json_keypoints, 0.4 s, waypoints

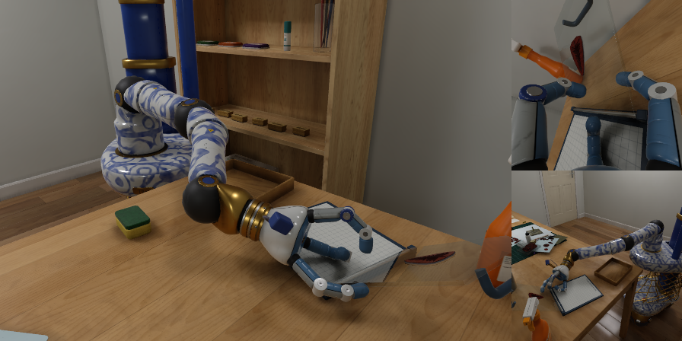R 748 482 45, 41 89 -21, 8 -27 -96, 38, tips 0 -24 134, 37 17 146, -16 5 107. Camera 1153 320 362, -92 3 -39, 4 100 -1
{"arm": {"points": [698.7, 375.6, 70.4, 745.6, 489.8, 73.0, 750.5, 474.3, 17.3], "thumb": [0.0, -24.1, 133.8], "index": [36.5, 16.6, 146.1], "middle": [-16.2, 4.8, 107.0]}}

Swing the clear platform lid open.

{"arm": {"points": [685.1, 377.2, 65.1, 733.3, 490.2, 77.1, 749.8, 473.9, 24.0], "index": [33.5, 14.7, 146.1], "middle": [-16.3, 9.7, 108.9]}}
